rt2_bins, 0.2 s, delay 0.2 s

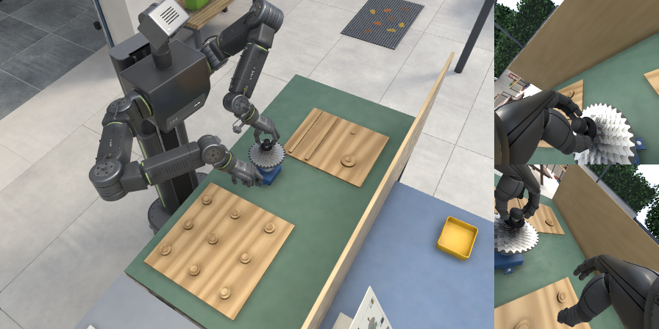R 513 -92 212, -1 0 -100, 76 65 0, 60, tips 12 3 105, 20 76 105, 5 76 105, -8 34 55, -18 33 50. L 438 94 191, 0 1 -100, -78 -62 -1, 34, tips 13 -16 105, 20 -62 105, 5 -62 106, -9 -34 55, -18 -33 50. Base. Camera 1067 -626 1259, -45 44 -78, 74 67 -4

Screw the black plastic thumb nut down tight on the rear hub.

0 128 128 128 128 128 128 67 128 128 128 128 128 128 128 128 128 128 128 128 128 128 128 128 128 128 128 129 137 149 128 128 128 128 128 128 128 128 128 128 128 128 128 128 128 128 128 128
